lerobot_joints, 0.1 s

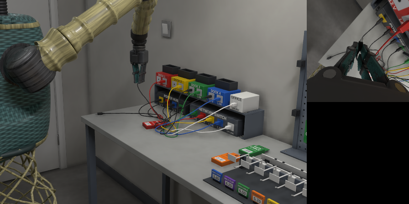R joints 124 4 50 91 -50 -59 35, 734 135 965, 0 0 -100, 47 -88 0, 11. Torso joints 601. Base. Camera -366 -1544 1413, 56 79 -27, 82 -58 0
{"j1.pos": 124.2, "j2.pos": 4.0, "j3.pos": 49.9, "j4.pos": 90.9, "j5.pos": -50.1, "j6.pos": -59.1, "j7.pos": 34.9, "grip.pos": 10, "t1.pos": 600.6, "forward.pos": 0.0, "left.pos": 0.0, "turn_left.pos": 0.0}

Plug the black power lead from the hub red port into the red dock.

{"j1.pos": 123.9, "j2.pos": 0.9, "j3.pos": 47.8, "j4.pos": 85.1, "j5.pos": -46.5, "j6.pos": -59.9, "j7.pos": 46.7, "grip.pos": 0, "t1.pos": 600.2, "forward.pos": 0.1, "left.pos": 0.0, "turn_left.pos": 0.0}
